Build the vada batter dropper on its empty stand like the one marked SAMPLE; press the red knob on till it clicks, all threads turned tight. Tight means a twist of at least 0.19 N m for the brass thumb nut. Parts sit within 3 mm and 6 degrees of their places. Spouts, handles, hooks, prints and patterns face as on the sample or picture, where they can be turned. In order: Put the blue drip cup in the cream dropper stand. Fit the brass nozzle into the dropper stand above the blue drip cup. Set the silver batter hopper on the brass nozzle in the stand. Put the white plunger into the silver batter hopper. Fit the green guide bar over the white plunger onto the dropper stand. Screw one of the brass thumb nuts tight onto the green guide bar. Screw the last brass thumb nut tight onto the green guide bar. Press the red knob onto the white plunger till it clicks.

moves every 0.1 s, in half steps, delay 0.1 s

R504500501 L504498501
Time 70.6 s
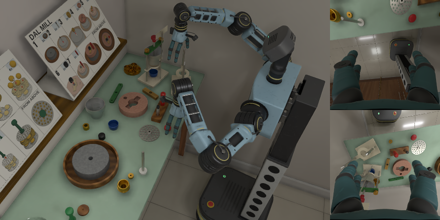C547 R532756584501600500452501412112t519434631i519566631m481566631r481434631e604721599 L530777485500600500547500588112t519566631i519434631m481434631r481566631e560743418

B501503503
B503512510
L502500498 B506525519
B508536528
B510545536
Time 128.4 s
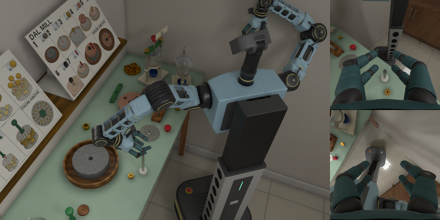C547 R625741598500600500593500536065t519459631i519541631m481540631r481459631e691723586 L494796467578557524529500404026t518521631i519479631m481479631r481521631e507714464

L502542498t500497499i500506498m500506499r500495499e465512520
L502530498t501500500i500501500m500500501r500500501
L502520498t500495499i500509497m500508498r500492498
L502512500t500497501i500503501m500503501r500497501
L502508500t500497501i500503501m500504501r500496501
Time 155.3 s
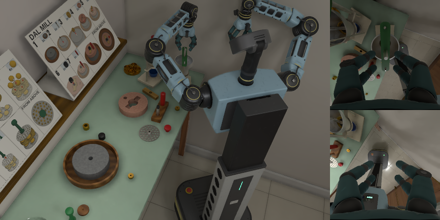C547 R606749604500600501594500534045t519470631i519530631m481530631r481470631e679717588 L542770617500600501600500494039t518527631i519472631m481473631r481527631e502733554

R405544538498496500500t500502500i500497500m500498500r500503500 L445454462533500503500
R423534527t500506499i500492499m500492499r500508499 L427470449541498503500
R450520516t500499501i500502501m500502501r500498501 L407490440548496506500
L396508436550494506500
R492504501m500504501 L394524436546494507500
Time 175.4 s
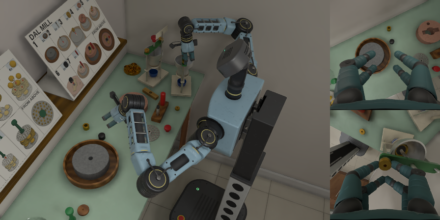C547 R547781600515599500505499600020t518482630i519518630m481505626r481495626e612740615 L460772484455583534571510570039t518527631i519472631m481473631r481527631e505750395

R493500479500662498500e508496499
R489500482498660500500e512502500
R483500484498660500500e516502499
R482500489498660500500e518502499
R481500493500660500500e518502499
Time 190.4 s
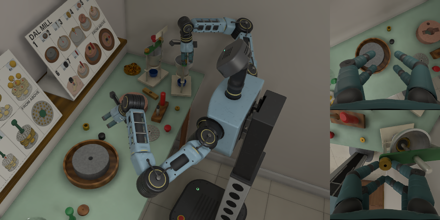C547 R546782599515599495537499593020t518483630i519519631m481505627r481496627e613740615 L460771484455583534571510570039t518527631i519472631m481473631r481527631e505750395

R487498482498664500500e514496498
R484498486498666500500
R480498491498666500500
R479498495498664500500
R480498501498664500500
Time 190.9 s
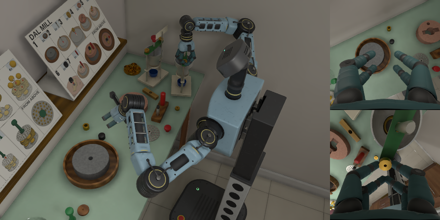C547 R542782596502599485600499509020t518483630i519519631m481505627r481496627e616740615 L460772484455583534571510570039t518527631i519472631m481473631r481527631e505750395

R481498505500664500500
R484498511500664500500e518498497
R486498514500664500500e518496497
R491498518498664500500e515492495
R493498519498664500500
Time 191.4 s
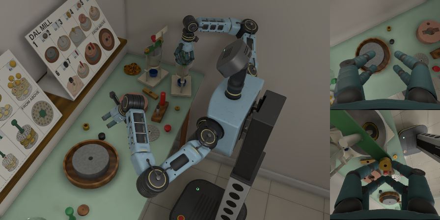C547 R539782598489599490562499422020t518483630i519519631m481505627r481496627e619741614 L460772484455583534571510570039t518527631i519472631m481473631r481527631e505750395

R499498520498664500500
R503498520500666500500
R509498519500666500500t501531482i500453465
R513498518500662500500
R514498514500642500500e489484498
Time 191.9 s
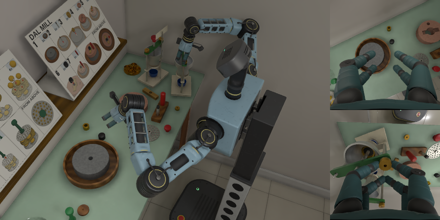C547 R539782603487599507448499414020t519483630i519519631m481505627r481496627e620739614 L460772484455583534571510570039t518527631i519472631m481473631r481527631e505750395

R514498510500616500500t500525488i500462477m500474481r500527481e487480496
R511498504500576500500t500509497i500485495m500490495r500510495
R506496501502542500500t500499500i500501500m500501500r500499500
Rt500497500i500503500m500503500r500497500
Rt500495500i500505500m500505500r500495500
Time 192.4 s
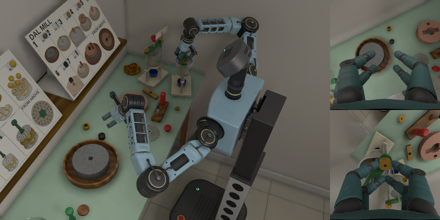C547 R540782605492599513412499452025t519480630i519521631m481507627r481493628e619737613 L460771484455583534571510570039t518527631i519472631m481473631r481527631e505750395

R502498500500502500500t500493500i500507500m500513502r500487502
Rt500493501i500505500m500514503r500485503
Rt500498501i500501500m500513503r500486503
Rm500508502
R502500498500496500500i500499500m500505501r500495501
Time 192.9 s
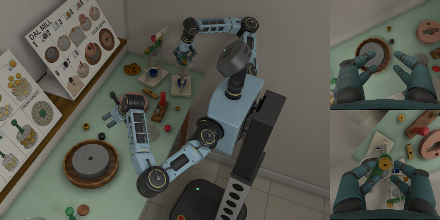C547 R540782605492599513412499453036t519474631i519526631m481521630r481479630e619737613 L460772484455583534571510570039t518527631i519472631m481473631r481527631e505750395

R499498496500470500500m500503501
R497498492500440500500
R492498489500400502500
R492498485500370502500r500499500
R493498481500350502500e508510501
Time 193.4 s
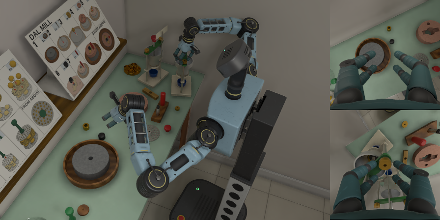C547 R539782603487599508440499420034t519475631i519525631m481525631r481476631e620739614 L460772484455583534571510570039t518527631i519472631m481473631r481527631e505750395

R496496478500340500500
R500496478500338502500
R504498477500336502500
R509498478500336502500
R513500480502336502500
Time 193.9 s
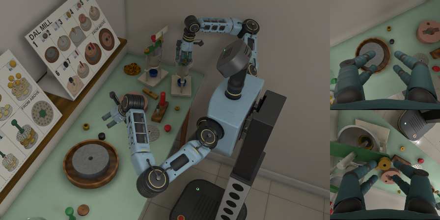C547 R538781599486599494532499405034t519475631i519525631m481525631r481475631e621740614 L460772484455583534571510570039t518527631i519472631m481473631r481527631e505750395

R516498483500336502500e482494501
R520500487500336502500
R523500492500336500500
R524500496500336500500
R524500500500336500500
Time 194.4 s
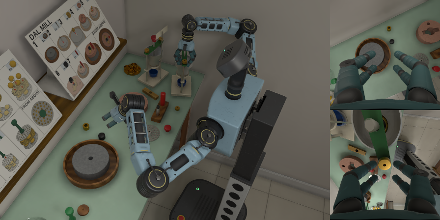C547 R542781596501599485600499496034t519475631i519525631m481525631r481475631e617740615 L460772484455583534571510570039t518527631i519472631m481473631r481527631e505750395

R523500504500336500500e478490500
R522500509500336500500
R518498513500336500500
R515498516500336500500
R511498518500336500500
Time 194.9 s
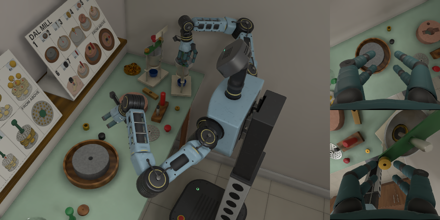C547 R546781598513599492558499581034t519475631i519525631m481525631r481475631e614740615 L460772484455583534571510570039t518527631i519472631m481473631r481527631e505750395

R506500521500336500500e494500501
R502500522500336500500e498500500
R495500521500336500500e502500500
R493500517500336500500e506506501
R488500514500336500500e508506501
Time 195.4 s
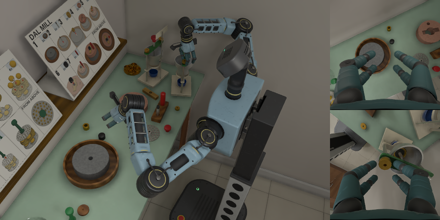C547 R546781603512599509444499583034t519475631i519525631m481525631r481475631e613740615 L460772483455583534571510570039t518527631i519472631m481473631r481527631e505750395

R486502512502338500500
R485500508502358502500
R487500504502384502500t500506500i500494500m500494500r500505500
R492500501500424500500t500504499i500495499m500495499r500504499
R496500501500458500500t500514495i500478492m500478492r500521493
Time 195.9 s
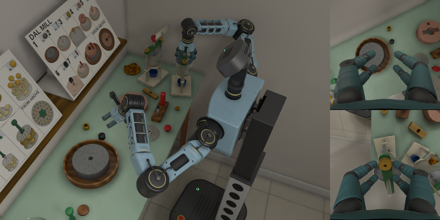C547 R543782605500599516400499509027t519479631i519522631m481522631r481478631e615742615 L460771484455583534571510570039t518527631i519472631m481473631r481527631e505750395

R500500500t500505500i500495500m500495500r500504500
Rt500498501i500502501m500498501r500502501
Rm500502503r500498503
Rr500501502
Rt500510497i500485495m500488496r500511496
